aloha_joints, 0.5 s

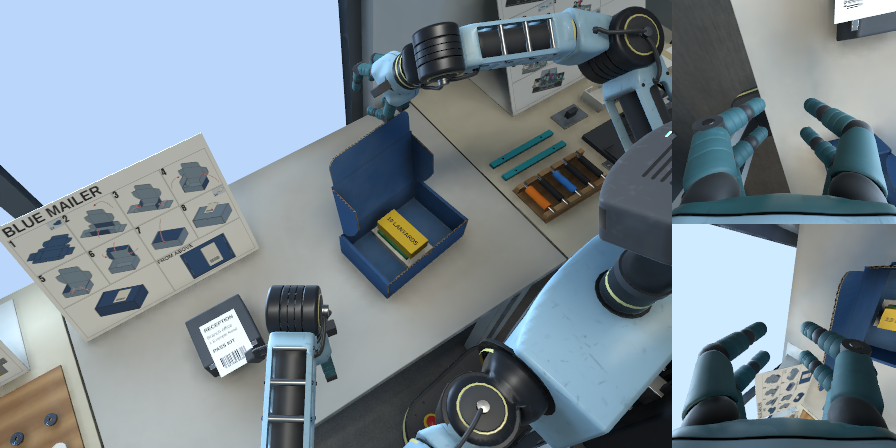R joints 124 19 -95 86 -95 83 68, 570 -30 1129, 64 -1 -77, -77 0 -64, 34, tips 19 -25 131, 19 25 131, -19 25 131, -19 -25 131. L joints 88 96 -72 136 -78 101 22, 312 337 945, 0 0 -100, 94 -34 0, 39, tips 18 28 131, 19 -27 131, -19 -27 130, -19 27 131. Torso joints 603. Base. Camera 76 413 1752, 44 -29 -85, -64 -77 -6
[1.542, 1.676, -1.249, 2.377, -1.356, 1.769, 0.379, 0.35, 0.018, 0.028, 0.131, 0.019, -0.027, 0.131, -0.019, -0.027, 0.130, -0.019, 0.027, 0.131, 2.164, 0.331, -1.651, 1.499, -1.658, 1.456, 1.181, 0.31, 0.019, -0.025, 0.131, 0.019, 0.025, 0.131, -0.019, 0.025, 0.131, -0.019, -0.025, 0.131, 0.603, 0.000, 0.000, 0.000]

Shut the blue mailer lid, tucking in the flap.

[1.542, 1.678, -1.249, 2.378, -1.355, 1.768, 0.378, 0.37, 0.018, 0.029, 0.132, 0.019, -0.029, 0.131, -0.019, -0.029, 0.131, -0.019, 0.029, 0.132, 2.131, 0.368, -1.707, 1.676, -1.802, 1.387, 1.348, 0.31, 0.019, -0.026, 0.131, 0.019, 0.026, 0.131, -0.019, 0.025, 0.131, -0.019, -0.024, 0.131, 0.603, 0.000, 0.000, 0.000]
